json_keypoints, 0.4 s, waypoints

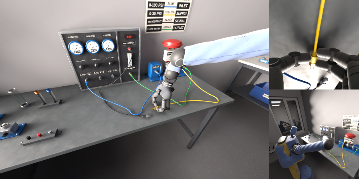R 626 -188 5, -8 21 -97, -93 -37 0, 10, tips 0 -18 159, 15 14 159, -15 14 161. Base. Head -3 36. Camera 142 -10 524, 81 -4 -59, -5 -100 0
{"arm": {"points": [635.8, -213.4, 121.9, 639.5, -183.0, 5.0, 612.2, -194.0, 5.0], "thumb": [0.0, -17.7, 158.9], "index": [15.2, 14.4, 158.7], "middle": [-15.2, 14.2, 160.7]}, "base": [0.0, 0.0, 0.000], "head": [-0.050, 0.629]}

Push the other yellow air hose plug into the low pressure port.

{"arm": {"points": [635.8, -213.7, 120.5, 634.9, -184.7, 3.6, 616.4, -192.1, 3.6], "thumb": [0.0, -5.9, 153.0], "index": [15.2, 6.9, 156.2], "middle": [-15.2, 4.1, 155.8]}, "base": [-0.2, -0.1, 0.000], "head": [-0.048, 0.629]}
